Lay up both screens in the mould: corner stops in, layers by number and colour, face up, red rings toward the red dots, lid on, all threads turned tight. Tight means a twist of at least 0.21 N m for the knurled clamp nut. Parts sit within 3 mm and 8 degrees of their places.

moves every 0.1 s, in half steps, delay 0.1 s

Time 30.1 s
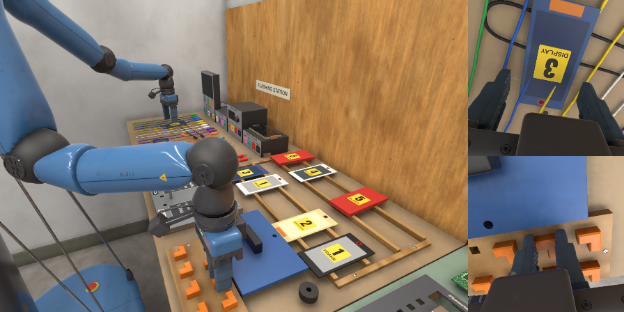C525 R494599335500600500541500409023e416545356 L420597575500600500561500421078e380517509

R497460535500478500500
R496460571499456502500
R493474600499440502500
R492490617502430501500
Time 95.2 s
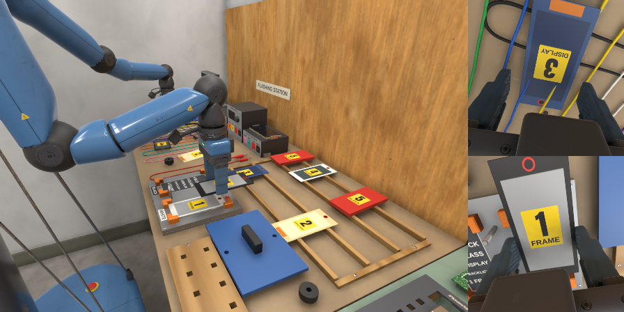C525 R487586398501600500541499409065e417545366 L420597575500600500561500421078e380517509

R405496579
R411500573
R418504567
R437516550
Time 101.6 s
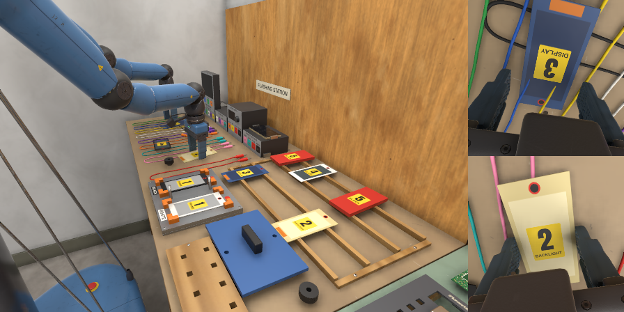C525 R465603482497600507557507418065e429527409 L420597575500600500561500421078e380517509

R500480496
R500462472498502499500
R499450444498506499500
R497460411496508499500
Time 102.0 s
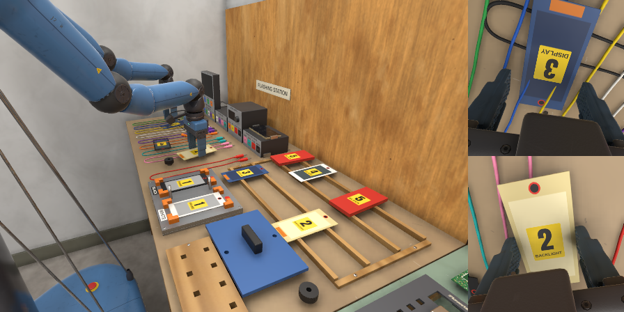C525 R465600481497600507557507418065e428529406 L420597575500600499561500421078e380517509

R497478387494510500500
R497492376496512500500
R498498374496512500500
R498502374494512498500
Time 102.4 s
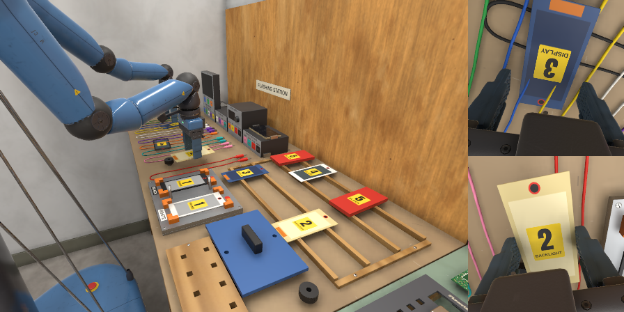C525 R465592457498600505551505414065e421540388 L420597575500600499561500421078e380517509

R497504381494512498500
R497504398494510500500
R497504419496506500500
R499508442496504499500
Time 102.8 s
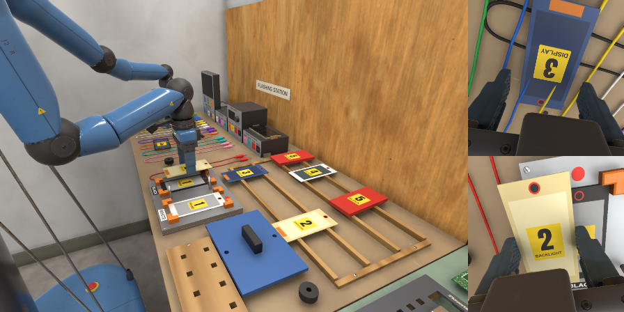C525 R464593432499600501543502410065e412545372 L420597575500600500561500421078e380517509

R499510463498504499500
R499508480
hold
R500500500
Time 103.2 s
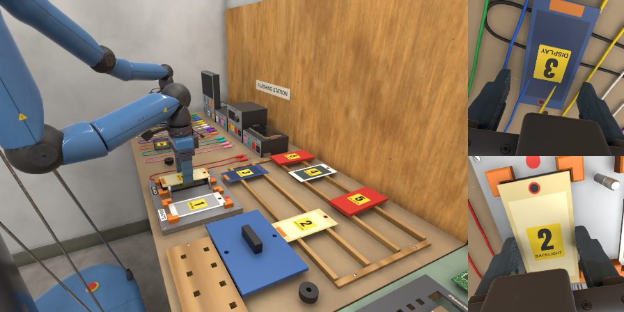C525 R464594422500600500541500409065e408546366 L420597575500600500561500421078e380517509

hold
R500500500
R498506499
R499514497
R499516497
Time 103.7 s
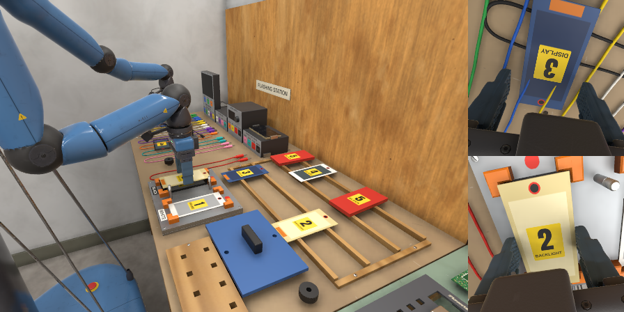C525 R464595422500600500541500409065e408546366 L420597575500600500561500421078e380517509

R500516500
hold
hold
hold
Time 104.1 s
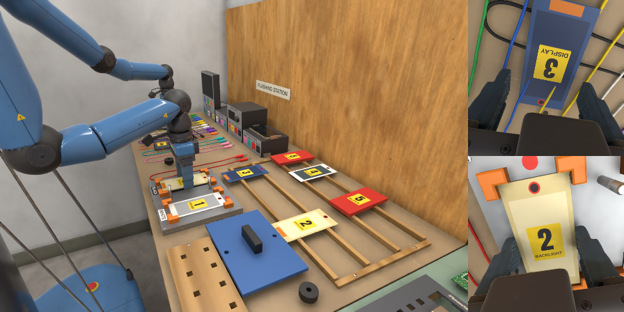C525 R464598422500600500541500409065e407546366 L420597575500600500561500421078e380517509

hold
hold
R500492500
R500484500
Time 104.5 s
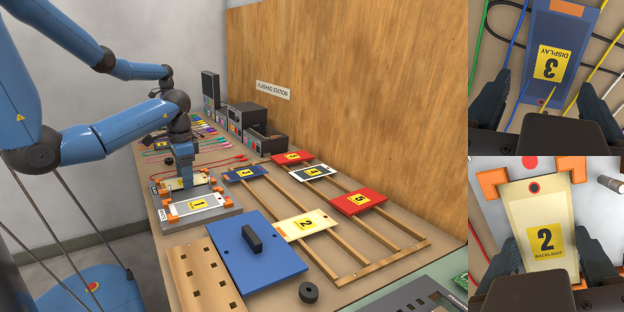C525 R464598422500600500541500409065e407546366 L420597575500600500561500421078e380517509

R500480500
R500480500
hold
R500496500
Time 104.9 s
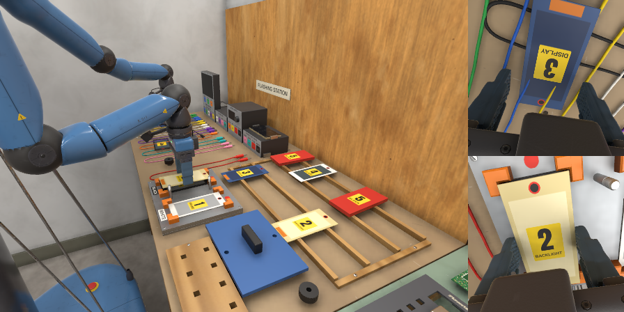C525 R464594422500600500541500409065e408546366 L420597575500600500561500421078e380517509

hold
hold
R498508499501500496500
R499516497502502494500
R499518497
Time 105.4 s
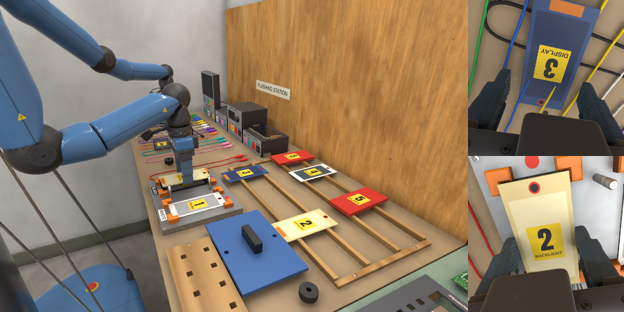C525 R464595422501600501541500409065e407546366 L420597575500600500561500421078e380517509

R500518500
hold
hold
R498502499
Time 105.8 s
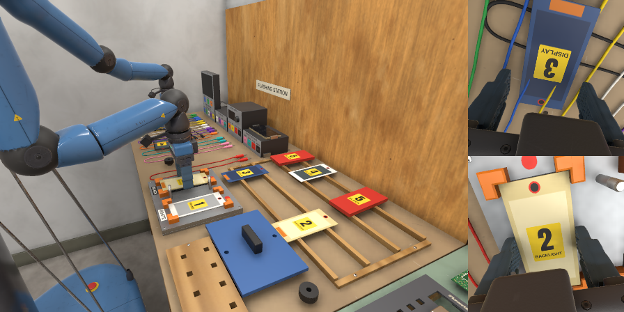C525 R464598422502600501540500408065e406546365 L420597575500600500561500421078e380517509

hold
R498500499
R500492500
R500484500
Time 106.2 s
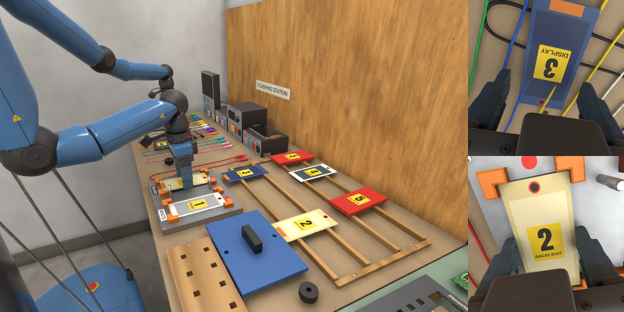C525 R464598422503600501540500408065e406546365 L420597575500600500561500421078e380517509

R500480500
R500480500
hold
R500496500
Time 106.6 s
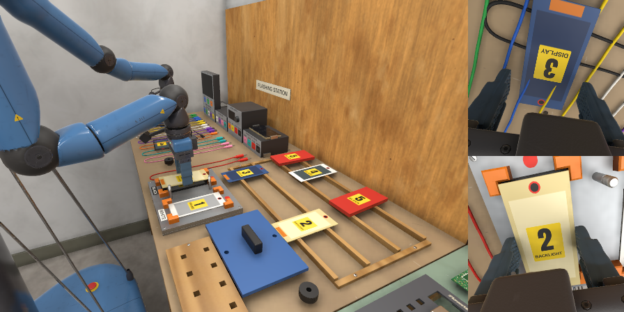C525 R464594422502600501540500408065e407546365 L420597575500600500561500421078e380517509

hold
hold
R500502500501498496500
R500502500503498493500
hold
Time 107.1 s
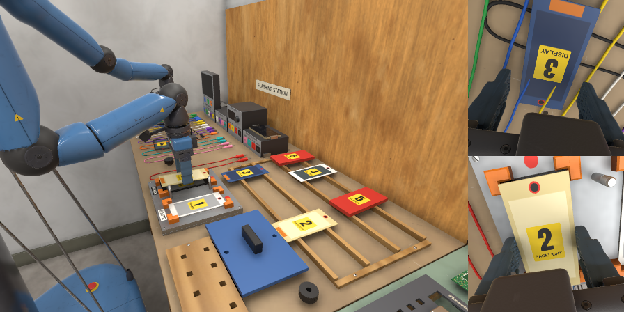C525 R464594422503600501541500409065e406546365 L420597575500600500561500421078e380517509

hold
hold
R500508500
R500516500
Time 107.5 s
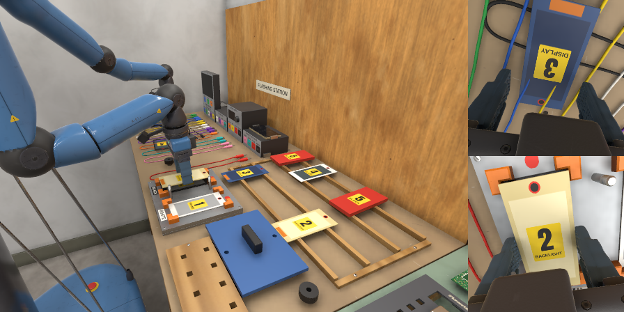C525 R464594422505600502541500409065e405546364 L420597575500600500561500421078e380517509

R501518498
R501516498
R500510500
hold
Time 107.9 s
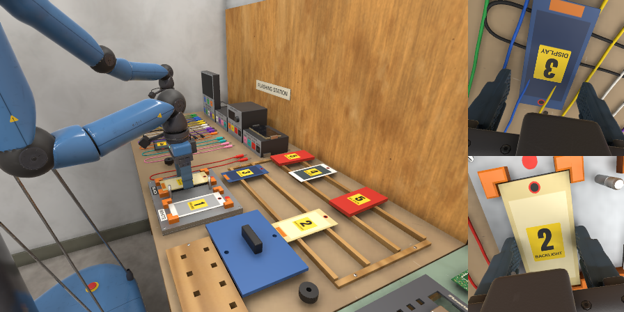C525 R464598422505600502541500409065e405546364 L420597575500600500561500421078e380517509

hold
R498500499500502500511
hold
hold
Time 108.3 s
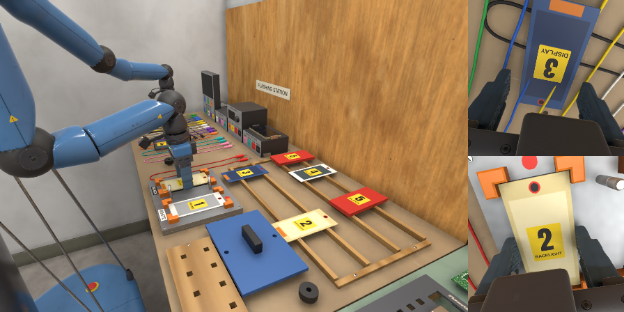C525 R464598422505600503540500409065e405546364 L420597575500600500561500421078e380517509

hold
R500500500
hold
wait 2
R500490500
